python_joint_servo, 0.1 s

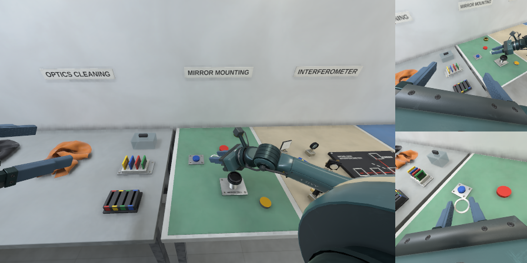R joints -7 61 -8 125 -140 41 22, 469 -284 100, 77 29 -57, 35 -94 0, 37. L joints 42 38 -9 134 -109 86 -5, 435 135 336, 59 -65 -48, -80 -55 -24, 110. Torso joints 435. Base. Camera 109 -37 528, 74 -34 -58, -42 -91 0
right.servo_j([-0.122, 1.068, -0.141, 2.188, -2.437, 0.720, 0.375])
right.gripper.move(0.037)
left.servo_j([0.725, 0.668, -0.157, 2.334, -1.902, 1.499, -0.088])
left.gripper.move(0.110)
torso.move(0.435)
base.move(0.000, 0.000, 0.000)

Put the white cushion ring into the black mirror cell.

right.servo_j([-0.452, 1.153, 0.136, 2.274, -2.344, 0.621, 0.329])
right.gripper.move(0.032)
left.servo_j([0.725, 0.668, -0.158, 2.334, -1.903, 1.500, -0.087])
